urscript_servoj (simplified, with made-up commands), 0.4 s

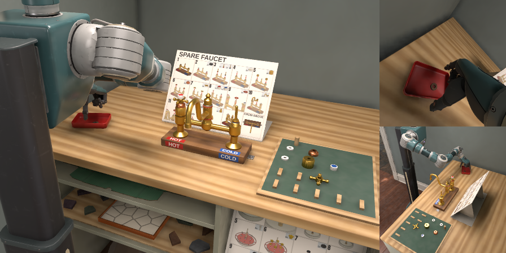R joints 63 -2 -91 78 27 -82 88, 537 188 920, 0 0 -100, 100 -4 0, 71, tips 15 -12 123, 15 106 124, 6 44 74, -10 40 66, -22 39 59. Torso joints 805. Base. Camera -636 -498 1512, 87 22 -45, 25 -97 2
servoj([1.1063, -0.0348, -1.5825, 1.3606, 0.4635, -1.4354, 1.5315])
rq_move(65)
set_thumb([0.015, -0.012, 0.123])
set_index([0.015, 0.106, 0.124])
set_middle([0.006, 0.044, 0.074])
set_ring([-0.010, 0.040, 0.066])
set_little([-0.022, 0.039, 0.059])
set_torso([0.805])
set_base([0.000, 0.000, 0.0000])

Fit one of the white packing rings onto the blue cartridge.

servoj([1.1696, 0.0360, -1.5381, 1.4708, 0.5233, -1.5317, 1.5519])
rq_move(124)
set_thumb([0.015, 0.005, 0.122])
set_index([0.015, 0.091, 0.125])
set_middle([0.006, 0.044, 0.075])
set_little([-0.021, 0.039, 0.059])
